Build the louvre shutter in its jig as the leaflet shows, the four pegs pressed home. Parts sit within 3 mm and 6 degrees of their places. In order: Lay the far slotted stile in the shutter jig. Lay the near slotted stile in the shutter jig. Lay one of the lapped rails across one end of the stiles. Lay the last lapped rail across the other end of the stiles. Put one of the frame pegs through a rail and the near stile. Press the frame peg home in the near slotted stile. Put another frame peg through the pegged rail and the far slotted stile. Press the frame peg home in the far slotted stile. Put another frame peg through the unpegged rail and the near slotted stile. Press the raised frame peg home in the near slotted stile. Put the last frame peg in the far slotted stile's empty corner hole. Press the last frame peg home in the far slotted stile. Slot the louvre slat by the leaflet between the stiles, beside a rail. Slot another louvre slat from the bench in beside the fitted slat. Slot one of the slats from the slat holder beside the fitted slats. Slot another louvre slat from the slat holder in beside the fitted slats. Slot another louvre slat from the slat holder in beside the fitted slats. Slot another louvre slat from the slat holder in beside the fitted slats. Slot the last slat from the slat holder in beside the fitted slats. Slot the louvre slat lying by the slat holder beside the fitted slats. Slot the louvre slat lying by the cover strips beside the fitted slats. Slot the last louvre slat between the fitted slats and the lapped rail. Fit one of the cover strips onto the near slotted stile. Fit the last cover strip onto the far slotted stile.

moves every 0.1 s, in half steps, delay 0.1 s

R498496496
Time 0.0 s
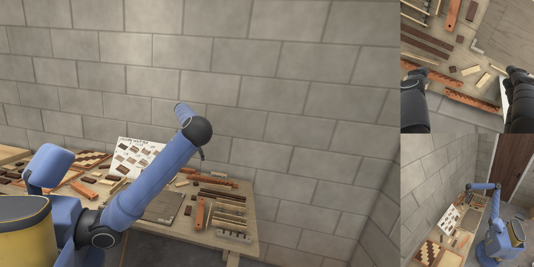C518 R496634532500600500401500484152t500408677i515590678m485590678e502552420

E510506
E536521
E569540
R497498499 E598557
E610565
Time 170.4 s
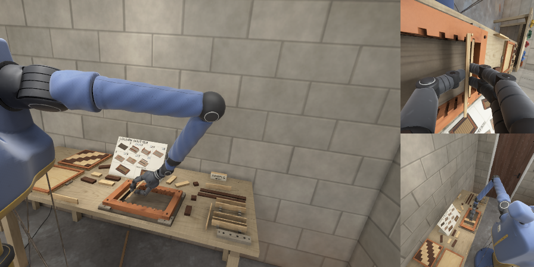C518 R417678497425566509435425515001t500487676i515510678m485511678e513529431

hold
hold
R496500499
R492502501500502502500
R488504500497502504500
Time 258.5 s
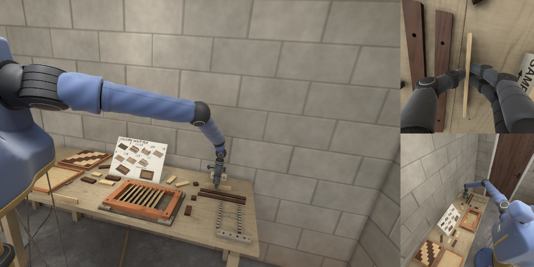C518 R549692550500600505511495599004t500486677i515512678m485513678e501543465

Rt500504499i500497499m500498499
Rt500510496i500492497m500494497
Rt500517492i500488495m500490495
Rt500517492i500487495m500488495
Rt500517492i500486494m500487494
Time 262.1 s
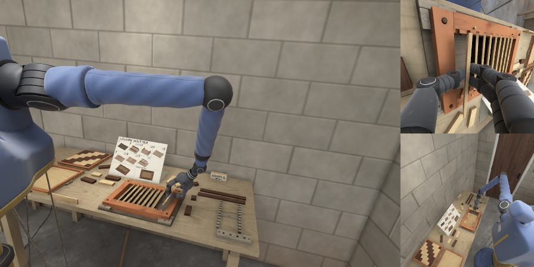C518 R472676487439579508423439518001t500487676i515511678m485511677e514515413

R493502493500496502500
hold
hold
hold
R496498499
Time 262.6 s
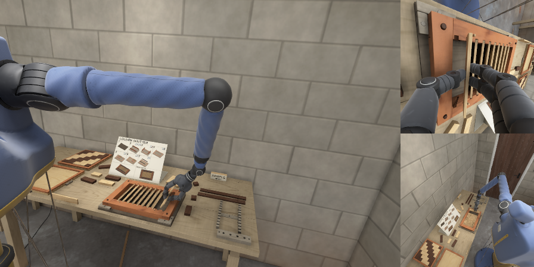C518 R470677486438578506423438515001t500487676i515511678m485511677e514516414

R492502499
R490504500500500502500
R490504500
R492506501500500502500
R494506501
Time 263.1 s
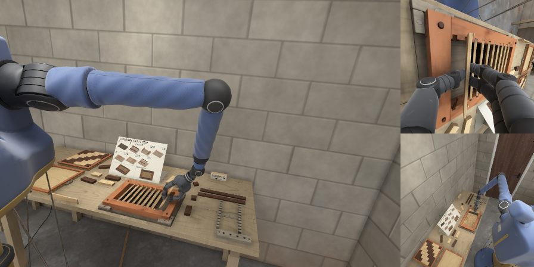C518 R468679486437577505424437516001t500487676i515511678m485511677e514517416

R494504501498502502500
R496504499496504501500
R496504499
R496502499
R496500501
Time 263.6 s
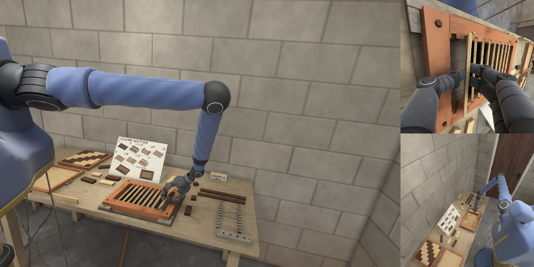C518 R468681487436577505425436518001t500487676i515511678m485511677e514518418

R498500502
R498500502
R496500499502502498500
R496500497
R496500497504500499500
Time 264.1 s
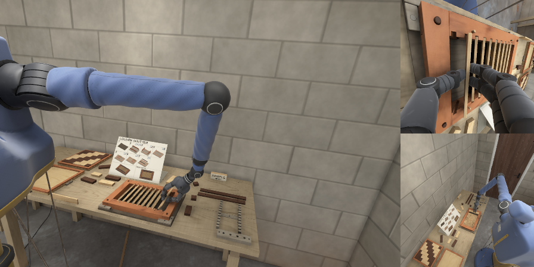C518 R467682487436577506425437518001t500487676i515511678m485511677e514519418

R496502497506500499500
R499504496506500499500
R497504495506500499500
R492504497504502499500
R492502497504504499500
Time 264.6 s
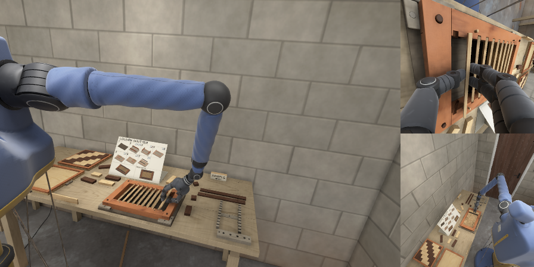C518 R467683487437577510425436515001t500487676i515511678m485511677e514518418

R495500495
hold
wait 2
Rt500511495i500491496m500492497
Rt500503499i500498499m500498499
Rt500499500i500501500m500501500
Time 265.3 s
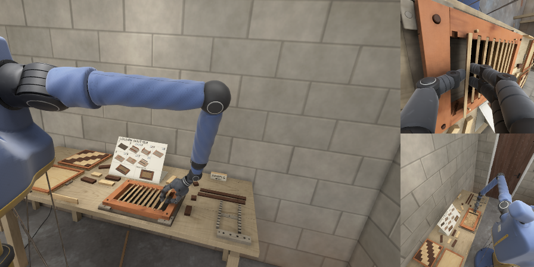C518 R466684487437577511425436516002t500487676i515511678m485511678e514518417

Rt500498500i500502500m500502500
Rt500497500i500503500m500503500
Rt500495500i500505500m500505500
Rt500493500i500505500m500505500
Rt500493500
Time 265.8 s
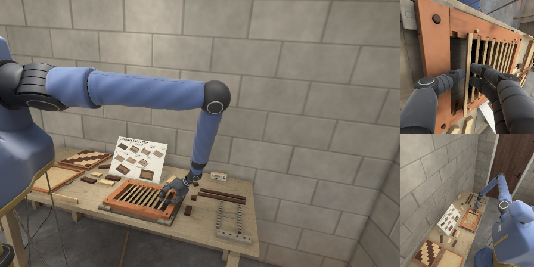C518 R466683487437577511425436516009t500484676i515516678m485516678e514518417

Rt500492501
Rt500492502
Rt500492502
Rt500491503
hold
Rt500491503
Rt500490503
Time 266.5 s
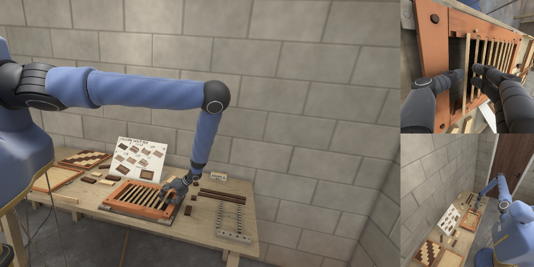C518 R466683487437577511424436516015t500482675i515519678m485519678e514518417

hold
Rt500490503
R504498499t500495502i500499500
R511486498t500501500i500497499m500497499
R512476500499500496500t500506498i500493498m500494498
R503476505496500485500t500510496i500492497m500492497
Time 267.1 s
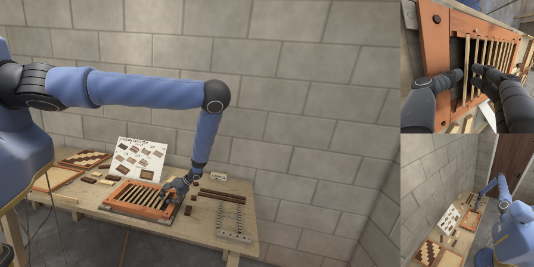C518 R468681487438578511424437516012t500482676i515516677m485516677e514516415

R494482511496500475500t500508497i500494498m500494498
R490486514495500471500t500495503i500504502m500504502e501498492
R489488516494500473500
R490494514495500479500t500493503
R491502507496500487500m500502501
